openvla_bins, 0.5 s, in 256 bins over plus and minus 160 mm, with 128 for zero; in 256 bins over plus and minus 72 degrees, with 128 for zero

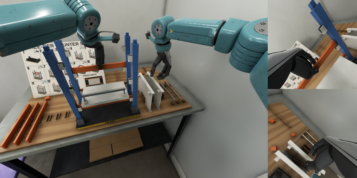R 112 -69 563, -43 78 45, 86 21 47, 27, tips 16 26 124, 22 68 125, 5 68 125. L -150 -102 482, -10 79 61, 14 62 -77, 2, tips 19 -39 123, 24 -57 124, 4 -54 122. Base. Head -16 38. Camera 1278, 0 -79 -61

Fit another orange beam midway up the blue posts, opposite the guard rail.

128 128 128 128 128 128 72 128 128 128 128 128 128 128 128 128 128 137 134 128 128 128 0 128 128 128 128 128 128 128 128 128 128 128 128 128 128
